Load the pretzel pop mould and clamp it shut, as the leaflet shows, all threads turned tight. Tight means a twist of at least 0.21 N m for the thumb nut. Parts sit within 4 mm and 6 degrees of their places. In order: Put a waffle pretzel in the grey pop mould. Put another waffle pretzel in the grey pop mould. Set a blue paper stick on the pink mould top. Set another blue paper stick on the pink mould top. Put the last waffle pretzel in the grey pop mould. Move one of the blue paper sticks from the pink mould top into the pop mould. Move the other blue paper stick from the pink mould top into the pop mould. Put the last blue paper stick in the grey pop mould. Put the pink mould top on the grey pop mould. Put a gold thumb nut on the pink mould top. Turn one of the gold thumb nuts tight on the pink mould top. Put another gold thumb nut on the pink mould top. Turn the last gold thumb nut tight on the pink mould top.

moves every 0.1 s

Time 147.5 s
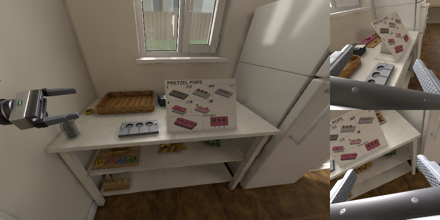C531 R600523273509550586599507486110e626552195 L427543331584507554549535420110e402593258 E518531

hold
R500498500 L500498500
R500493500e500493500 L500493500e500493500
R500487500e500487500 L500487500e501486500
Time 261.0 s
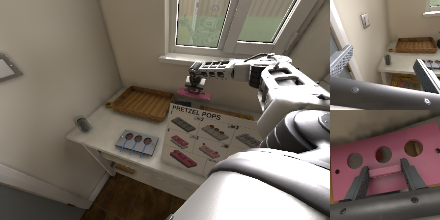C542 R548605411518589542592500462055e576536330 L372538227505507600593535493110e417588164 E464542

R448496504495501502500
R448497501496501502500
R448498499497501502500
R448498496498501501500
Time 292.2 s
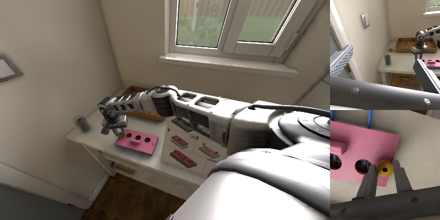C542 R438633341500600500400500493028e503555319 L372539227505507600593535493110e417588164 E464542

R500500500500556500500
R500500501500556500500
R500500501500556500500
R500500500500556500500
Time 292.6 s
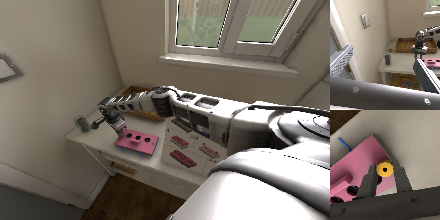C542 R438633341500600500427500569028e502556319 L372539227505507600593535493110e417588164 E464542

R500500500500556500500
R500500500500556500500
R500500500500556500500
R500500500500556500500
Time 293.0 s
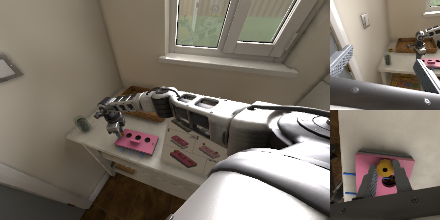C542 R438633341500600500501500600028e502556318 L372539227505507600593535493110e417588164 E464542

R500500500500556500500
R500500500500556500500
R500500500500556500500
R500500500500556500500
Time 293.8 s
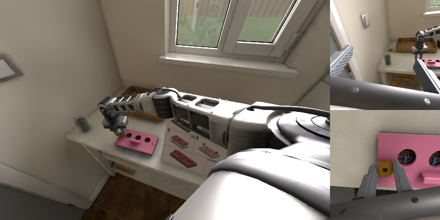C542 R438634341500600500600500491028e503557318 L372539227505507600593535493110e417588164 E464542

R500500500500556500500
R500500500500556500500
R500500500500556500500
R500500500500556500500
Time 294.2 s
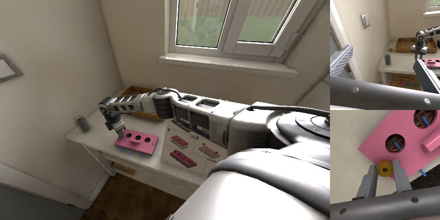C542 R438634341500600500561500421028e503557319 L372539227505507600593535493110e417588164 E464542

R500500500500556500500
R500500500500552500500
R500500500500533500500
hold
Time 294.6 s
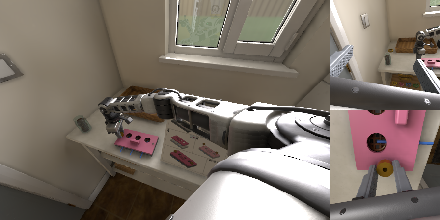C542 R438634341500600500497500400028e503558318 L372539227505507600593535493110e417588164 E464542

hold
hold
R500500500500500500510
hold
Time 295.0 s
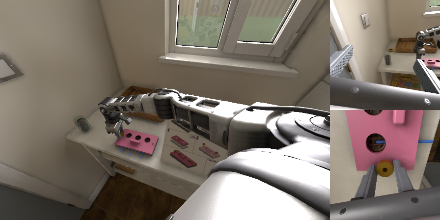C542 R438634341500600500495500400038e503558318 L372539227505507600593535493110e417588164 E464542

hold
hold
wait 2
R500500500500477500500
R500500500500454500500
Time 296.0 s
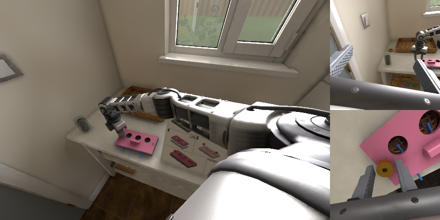C542 R438634341500600500584500445038e503557319 L372539227505507600593535493110e417588164 E464542

R499500500500444500500
R499500500500444500500
R500500500500444500500
R500500500500444500500
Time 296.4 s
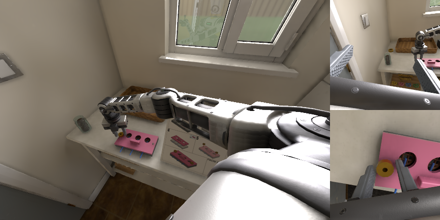C542 R438634341500600500597500524038e502557318 L372539227505507600593535493110e417588164 E464542

R500500500500444501500
R500500500500444501500
R501500501500445500500
R500500500500445500500
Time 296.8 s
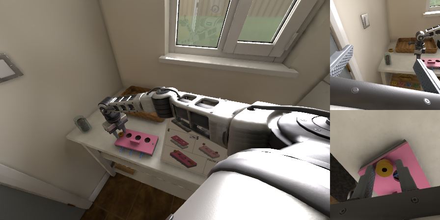C542 R438634341500600500548500587038e502556318 L372539227505507600593535493110e417588164 E464542

R499500500500444500500
R500500500500444500500
R500500500500444500500
R500500500500444500500
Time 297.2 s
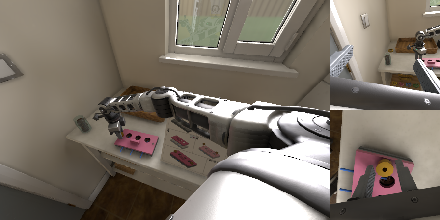C542 R438634341500600500468500595038e502556318 L372539227505507600593535493110e417588164 E464542

R500500500500444500500
R500500500500444500500
R500500500500445500500
R500500500500445500500
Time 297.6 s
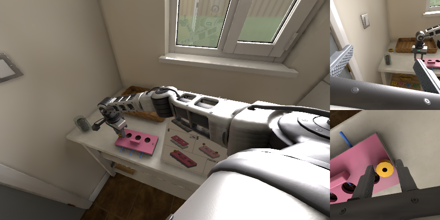C542 R438634341500600500409500542038e502556319 L372539227505507600593535493110e417588164 E464542

R500500500500444500500
R500500500500444500500
R500500500500444500500
R500500500500444500500
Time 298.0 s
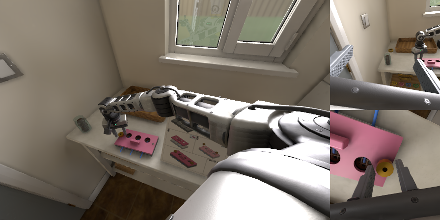C542 R438634341500600501408500461038e502555319 L372539227505507600593535493110e417588164 E464542

R500500500500444500500
R500500500500448500500
R500500500500467500500
hold
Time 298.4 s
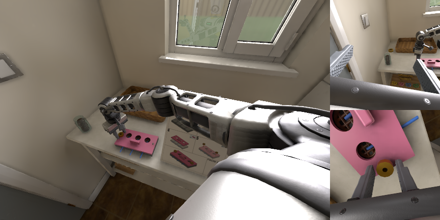C542 R438634341499600500446500416038e503555319 L372539227505507600593535493110e417588164 E464542

hold
R500500500500500499500
hold
R500500500500500500500
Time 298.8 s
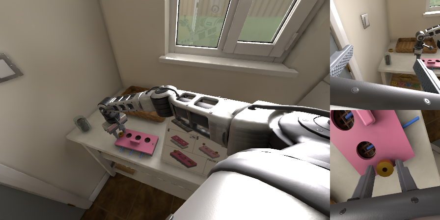C542 R438634341500600500446500416038e502555319 L372539227505507600593535493110e417588164 E464542

hold
hold
R500500500500500500483
hold
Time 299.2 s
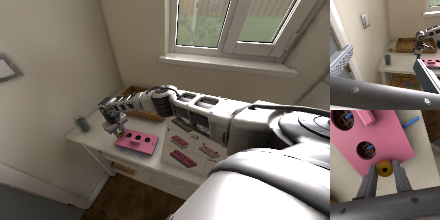C542 R438634341500600500446500416028e502555319 L372539227505507600593535493110e417588164 E464542

hold
R500500500
R500500500500500500492
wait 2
R500500500500523500500
R500500500500546500500
R500500500500555500500
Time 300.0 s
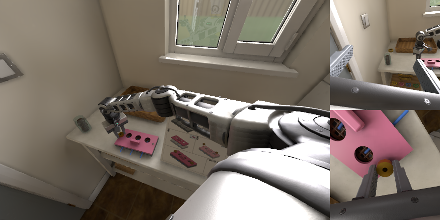C542 R438634341500600500422500438028e502555319 L372539227505507600593535493110e417588164 E464542

R500500500500556500500
R500500500500556500500
R500500500500556500500
R500500500500556500500
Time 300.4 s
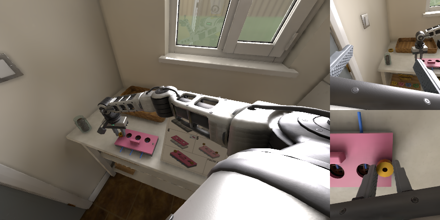C542 R438634341500600500401500515028e502555319 L372539227505507600593535493110e417588164 E464542

R500500500500556500500
R500500500500556500500
R500500500500556500500
R500500500500556500500
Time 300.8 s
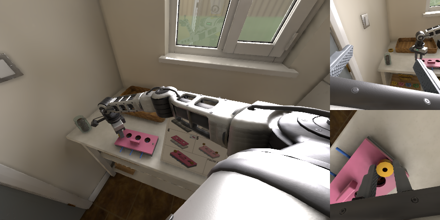C542 R438634341500600500444500583028e502556319 L372539227505507600593535493110e417588164 E464542

R500500500500556500500
R500500500500556500500
R500500500500556500500
R500500500500556500500
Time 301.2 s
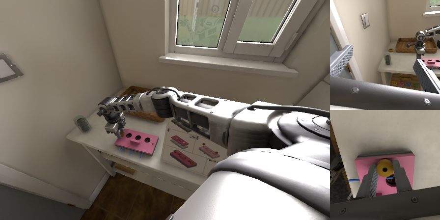C542 R438634341500600500522500597028e502556319 L372539227505507600593535493110e417588164 E464542

R500500500500556500500
R500500500500556500500
R500500500500556500500
R500500500500556500500
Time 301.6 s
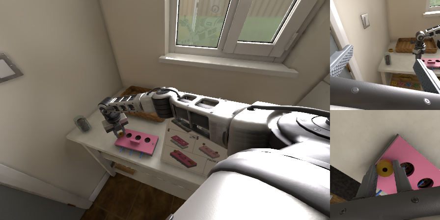C542 R438634341500600500587500550028e503556319 L372539227505507600593535493110e417588164 E464542

R500500500500556500500
R500500500500556500500
R500500500500556500500
R500500500500556500500
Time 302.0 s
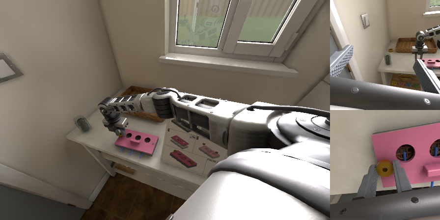C542 R438634341500600500595500470028e503557318 L372539227505507600593535493110e417588164 E464542

R500500500500556500500
R500500500500556500500
R500500500500556500500
R500500500500556500500
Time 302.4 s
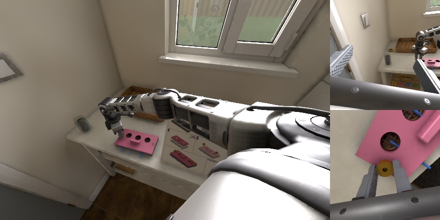C542 R438634341500600500543500410028e503557318 L372539227505507600593535493110e417588164 E464542

R500500500500552500500
R500500500500533500500
hold
R500500500500502500500
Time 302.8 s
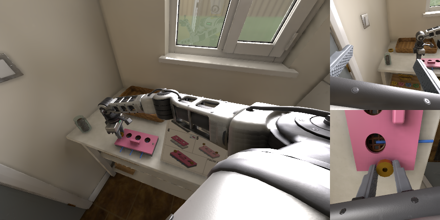C542 R438634341500600500494500400028e503558318 L372539227505507600593535493110e417588164 E464542

hold
hold
R500500500500500500510
hold
hold
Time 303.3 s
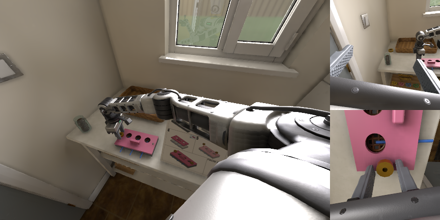C542 R438634341500600500494500400038e503558318 L372539227505507600593535493110e417588164 E464542

hold
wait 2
R500500500500477500500
R500500500500454500500
R500500500500445500500
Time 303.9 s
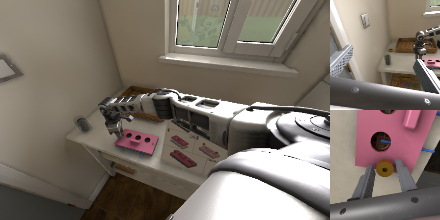C542 R438634341500600500526500404038e503558318 L372539227505507600593535493110e417588164 E464542

R500500500500444500500
R500500500500444500500
R500500500500444500500
R500500500500444500500
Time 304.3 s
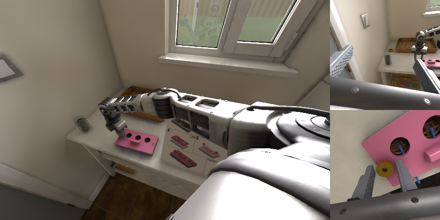C542 R438634341500600500589500454038e503557318 L372539227505507600593535493110e417588164 E464542

R500500500500444500500
R500500500500445500500
R500500500500445500500
R500500500500444500500
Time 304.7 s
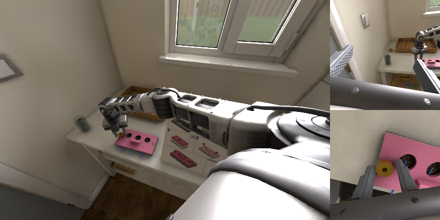C542 R438634341500600500594500533038e502557318 L372539227505507600593535493110e417588164 E464542

R500500500500444500500
R500500500500444500500
R500500500500444500500
R500500500500444500500
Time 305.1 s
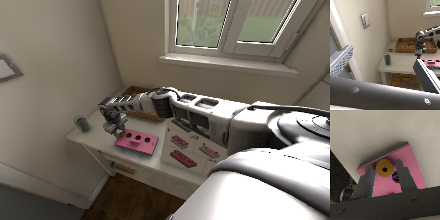C542 R438634341500600500540500592038e502556318 L372539227505507600593535493110e417588164 E464542

R500500500500444500500
R500500500500445500500
R500500500499445500500
R500500500499444500500
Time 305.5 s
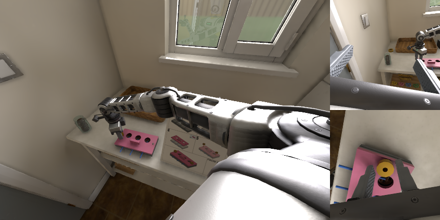C542 R438634341500600500460500592038e502556319 L372539227505507600593535493110e417588164 E464542

R500500500500444500500
R500500500500444500500
R500500500500444500500
R500500500500444500500
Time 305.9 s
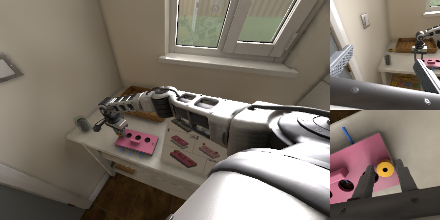C542 R438634341500600500405500533038e502556319 L372539227505507600593535493110e417588164 E464542

R500500500500445500500
R500500500500445500500
R500500500500444500500
R500500500500444500500
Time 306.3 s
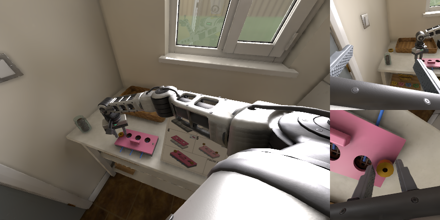C542 R438634341500600500412500453038e502555319 L372539227505507600593535493110e417588164 E464542

R500500500500448500500
R500500500500467500500
R500500500500487500500
hold
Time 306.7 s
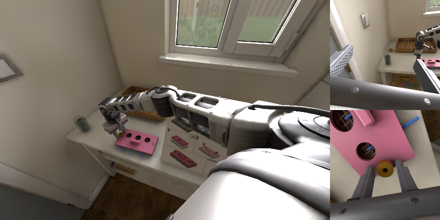C542 R438634341500600500445500416038e502555319 L372539227505507600593535493110e417588164 E464542

hold
R500500500500501500483
hold
hold
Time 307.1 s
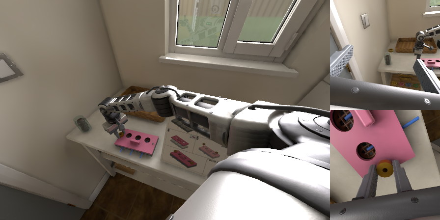C542 R438634341500600500445500416028e502555319 L372539227505507600593535493110e417588164 E464542

hold
hold
R500500500500500500492
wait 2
R500500500500523500500
R500500500500546500500
R500500500500555500500
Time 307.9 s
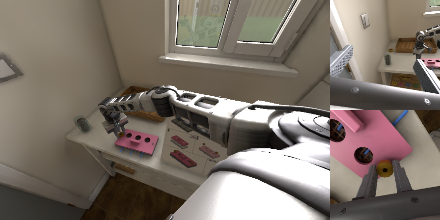C542 R438634341500600500421500439028e502555319 L372539227505507600593535493110e417588164 E464542

R500500500500555500500
R500500501500556500500
R500500501500556500500
R500500501500556500500
